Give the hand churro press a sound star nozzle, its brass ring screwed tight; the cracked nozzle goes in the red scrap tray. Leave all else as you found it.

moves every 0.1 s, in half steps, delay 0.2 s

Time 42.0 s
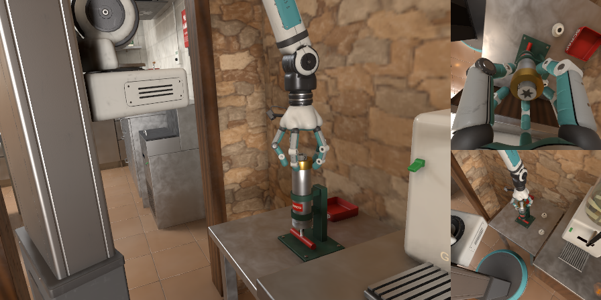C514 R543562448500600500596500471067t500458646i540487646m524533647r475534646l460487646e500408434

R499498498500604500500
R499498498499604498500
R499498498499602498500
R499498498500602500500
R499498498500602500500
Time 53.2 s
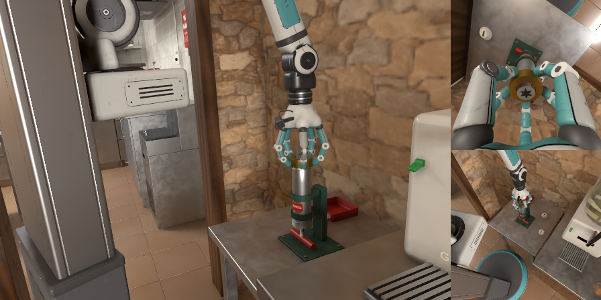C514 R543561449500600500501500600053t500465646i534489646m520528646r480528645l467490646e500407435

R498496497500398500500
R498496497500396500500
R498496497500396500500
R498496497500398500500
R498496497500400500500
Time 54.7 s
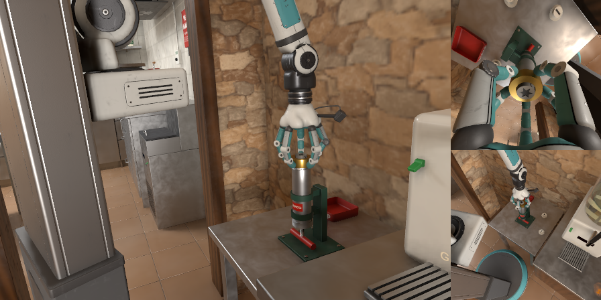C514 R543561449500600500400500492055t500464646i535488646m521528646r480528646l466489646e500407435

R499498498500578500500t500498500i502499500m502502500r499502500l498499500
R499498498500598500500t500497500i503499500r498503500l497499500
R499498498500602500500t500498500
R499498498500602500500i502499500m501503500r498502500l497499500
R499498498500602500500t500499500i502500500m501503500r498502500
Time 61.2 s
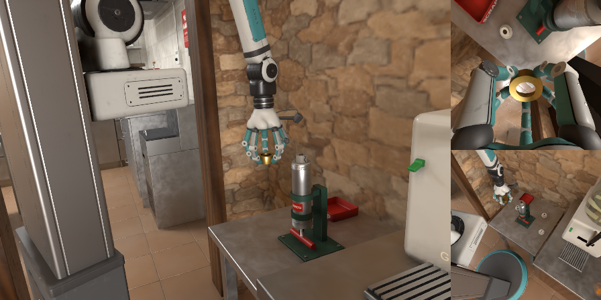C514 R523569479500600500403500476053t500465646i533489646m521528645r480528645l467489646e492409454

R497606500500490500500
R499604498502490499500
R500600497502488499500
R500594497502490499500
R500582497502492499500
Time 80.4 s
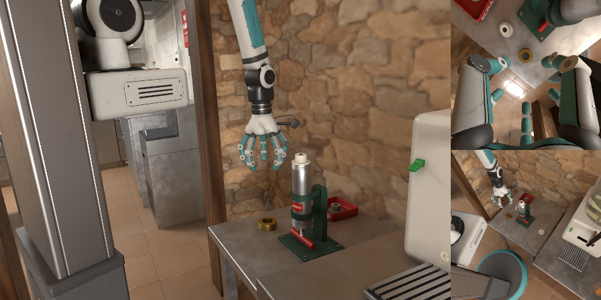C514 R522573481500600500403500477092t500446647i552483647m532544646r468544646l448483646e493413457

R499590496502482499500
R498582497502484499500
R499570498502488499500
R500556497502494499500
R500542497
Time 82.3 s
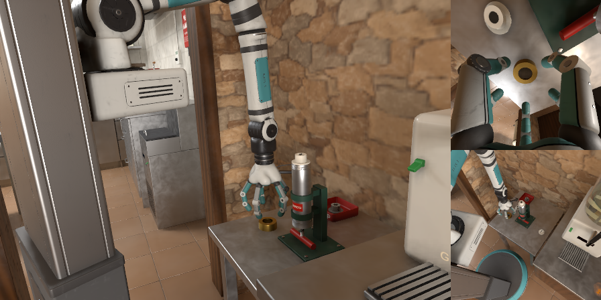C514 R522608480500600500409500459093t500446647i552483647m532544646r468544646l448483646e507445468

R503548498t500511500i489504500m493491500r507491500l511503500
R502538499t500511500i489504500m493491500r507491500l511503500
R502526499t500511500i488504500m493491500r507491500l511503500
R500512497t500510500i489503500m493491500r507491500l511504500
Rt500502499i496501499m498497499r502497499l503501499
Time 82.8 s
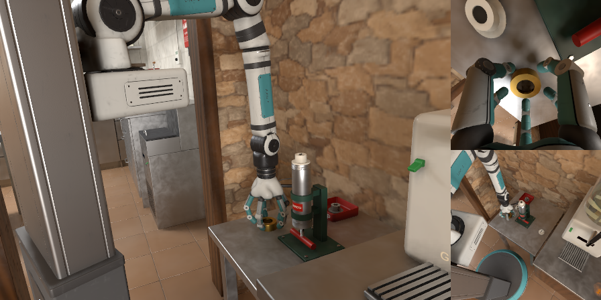C514 R523620480500600500409500459068t500459647i540487647m525534646r475534646l460487646e510457470

R499498498t500504498i494502497m496494497r504494497l506502497
Rt500508495i489504494m493490494r507489494l512504494
Rt500509496
Rt500508497l511504496
Rm493492496
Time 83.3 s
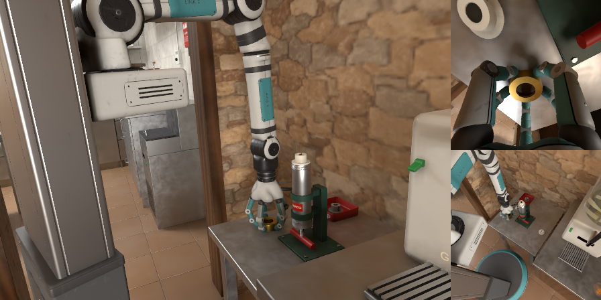C514 R523622480500600500409500459054t500465646i533489646m521528645r479529646l466489645e510459470

Rr506491496
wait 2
R499476498
R500450500
R502424499
R500404497
R499394498500502500500
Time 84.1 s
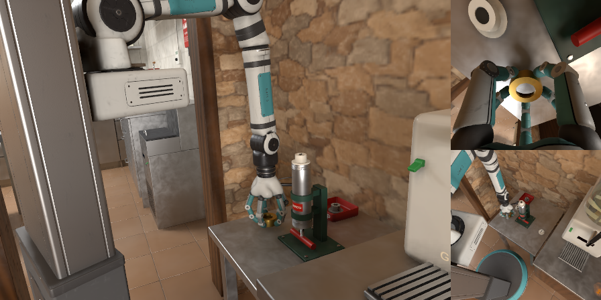C514 R523616481500600500409500459054t500465645i533490645m520528645r479529645l466489645e509453469

R499392498498504501500i490502496
R500392497498508501500
R500392497500512500500
R503392493500514500500
R506392488500514503500
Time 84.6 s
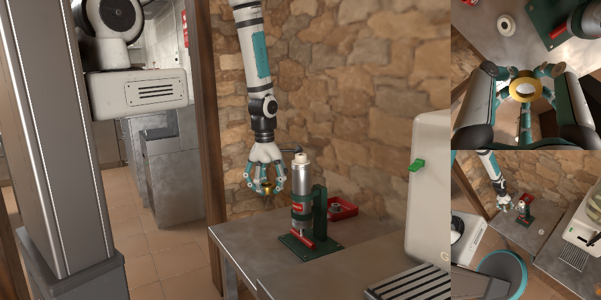C514 R523588480500600500407500462054t500465645i533489645m520528645r479529645l466489645e502427463

R514394478500514503500
R520398466500514500500
R527408451500514500500
R537420439500514500500
R545442426498514501500
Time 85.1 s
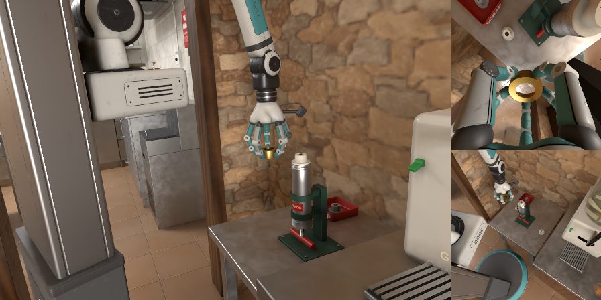C514 R526559476500600500403500475054t500465645i533489645m520528645r479529645l466489645e489405449

R551462417498514501500
R551486417500514500500
R546508423500512500500
R530532449499510498500
R514548475499508498500
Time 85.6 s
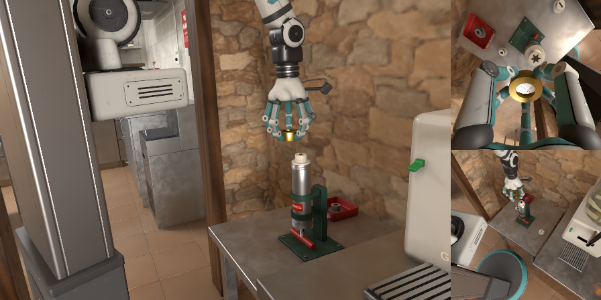C514 R538545456500600501401500489054t500465645i533489645m520528645r479529645l466489645e487397434

R501546492
R499534498
R497520500
R497510500
R499504498
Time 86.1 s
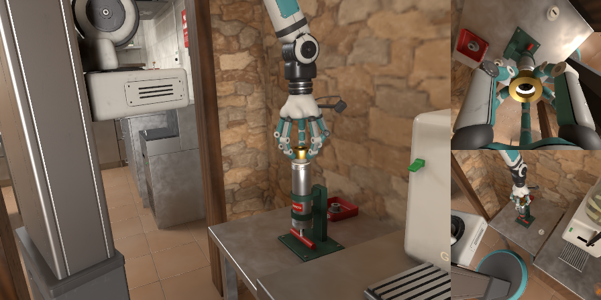C514 R543556449500600500400500494054t500465645i533489645m520528645r479529645l466489645e496404433

hold
R499498498
hold
Ri491502497r506490496l511505496
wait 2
R498500501
R497502502
R497506500
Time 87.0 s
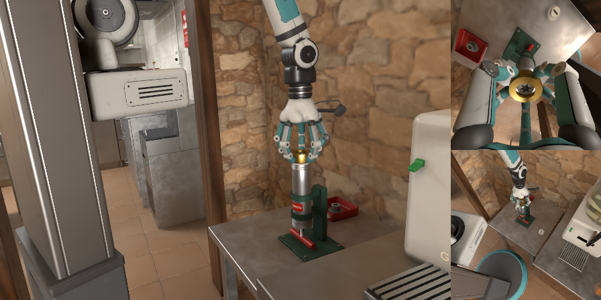C514 R543558449500600500400500494054t500465645i533489645m520528645r479529645l466489645e497405434

R499508498
R499508498
R497508500
R497508500
R497508500
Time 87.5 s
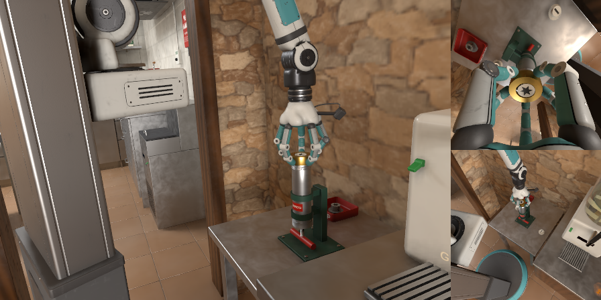C514 R543560449500600500400500494054t500465645i533489645m521528645r479529645l466489645e499406434

R497498500i489503496r505493497l510503496
hold
hold
hold
hold
Ri488503496m494492497r506493497l509502497
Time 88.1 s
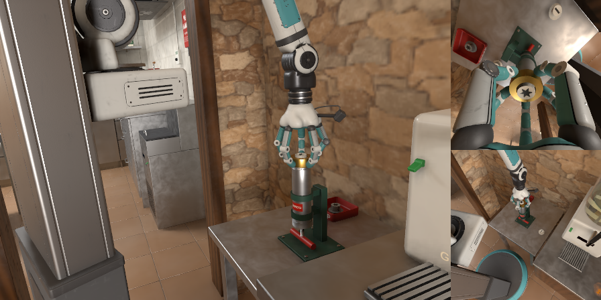C514 R543561449500600500400500494053t500465646i534489646m521528645r480528645l467489645e499407435

R497498500500502500500
R497498500500536500500
R497500500500578500500
R497500500500598500500
R496500498498602501500m493492497l510501497
R496500498498604501500
R496500501500604500500
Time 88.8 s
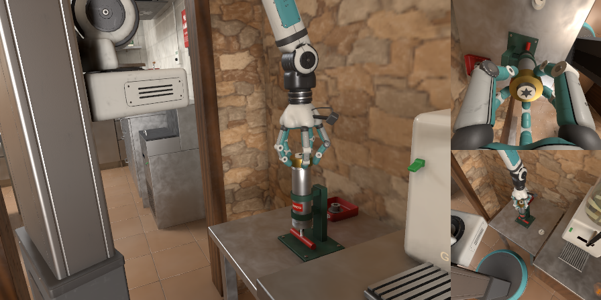C514 R543561449500600501409500541053t500465646i534488646m522528645r480528645l467489645e499407435

R494500499500604500500
R496500498500602500500
R497500500498602501500
R497500500498604501500
R494500499500604500500r506494498l511500497
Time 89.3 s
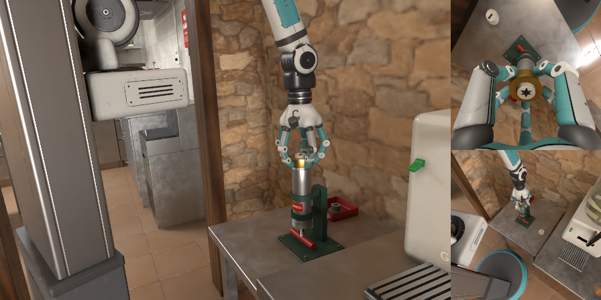C514 R543561449501600500485500599053t500464646i534488646m521528645r480527645l467489645e499407435

R494500499500602500500
R496500501501602502500
R496500501501604502500
R497500500500604500500
R496500501500602500500
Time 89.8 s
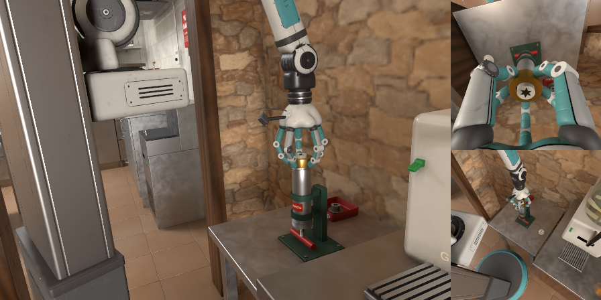C514 R543561449500600500574500567053t500464646i533489646m520528645r479528645l467488645e499407435

R496500501501602502500
R497500500501604502500
R497500500500604500500
R496500501500604500500
R496500501502602499500
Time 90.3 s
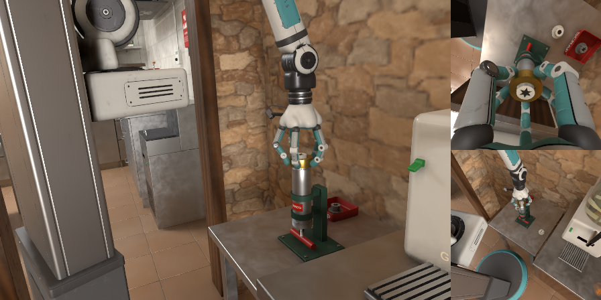C514 R543561449500600499597500475054t500465646i533489646m520528645r479528645l467488645e500407435

R497500500502602499500
R497500500500604500500
R497500500500604500500
R497500500502602499500t500509496i488502496m495490496l511500496
R497500500502602499500
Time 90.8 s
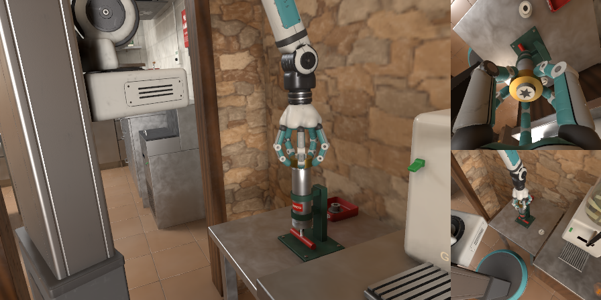C514 R543561449500600499532499405054t500465646i534489646m521528646r479528645l467489645e500408435

R497500500502604499500
R497500500500604500500
R497500500500604500500
R497500500500584500500
R497500500500542500500m493492496r505494498l510499497
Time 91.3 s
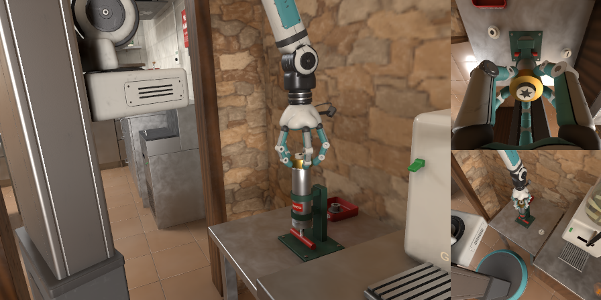C514 R543561449500600500438500421053t500465645i534488646m522527645r480528645l468489645e500408435

hold
hold
R497498500500496497500t500508497i490503496m494494497r504495498l508499497
R499498498500494497500t500503499i496501499m498497499r501498499l503500499
R499498498500494500500t500499500i500499500m501500500r500501500l500501500
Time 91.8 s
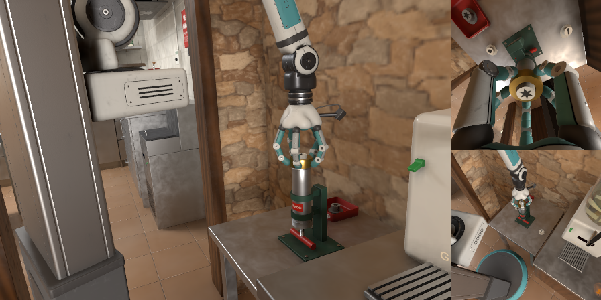C514 R543561449499600500413499450053t500465645i534488646m522527645r480528645l468489645e500408435

R499496498500486500500m501500500l499500500
R499498498500452500500i501500500m501501500r500501500
R499498498500416500500t500499500i501500500r500501500l499500500
R499498498500400500500t500498500i502499500m502502500r499503500l498499500
R499498498502396499500t500497500m502502500r499503500
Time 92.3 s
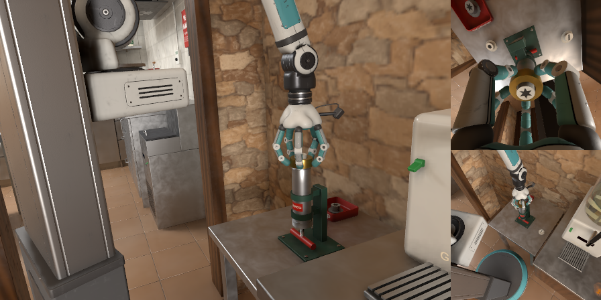C514 R543561449500600500424500434056t500463646i536488646m523529646r479529645l466488645e500408435

R499498498502396499500t500498500i502499500r498503500l498500500
R499498498500398500500m501502500l498500500
R499498498500398500500t500499501i502500500r498502501l497500501
R499498498500398500500m500502501
R499498498500398500500t500499501m500502501r498501501l497500501
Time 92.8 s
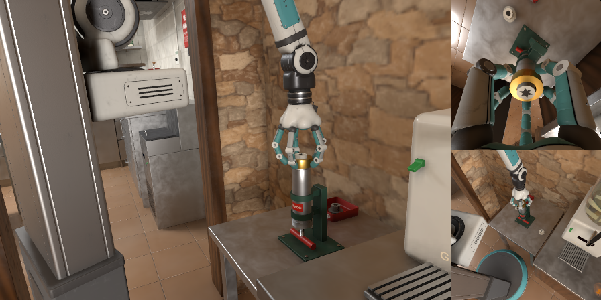C514 R543561449500600500512500401063t500460646i538487646m525531646r478532645l464487645e500407435

R499498498500396500500t500499500
R499500498500396500500
R499500498500398500500
R499498498501398502500r500501500
R499498498501398502500
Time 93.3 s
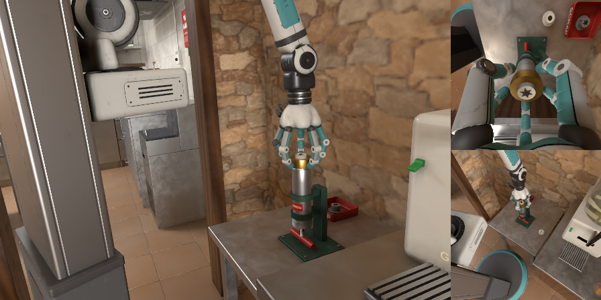C514 R542561449500600500590500456067t500458647i539487646m525534647r476533646l461487646e500407435

R499498498500398500500
R499498498500396500500
R499498498500396500500
R499500498500398500500
R497500500500398500500
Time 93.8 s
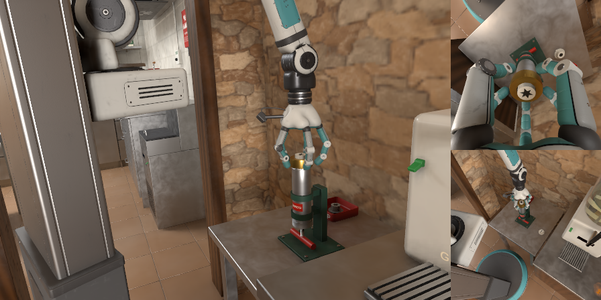C514 R543561449500600500586500551067t500458647i540487646m525534647r476534646l460487646e500407435

R497498500500398500500
R499498498500396500500
R499498498500396500500
R499498498500398500500
R499498498500398500500
